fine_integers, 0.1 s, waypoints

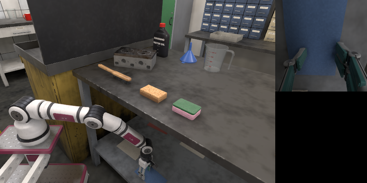R 314 -660 247, 0 -1 -100, -74 67 -1, 59. Camera -402 -585 1281, 86 -2 -50, -2 -100 1
31441,-66045,24743,12675,-28744,98,5912

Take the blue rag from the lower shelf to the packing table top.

30977,-67045,25773,12681,-28748,170,6459
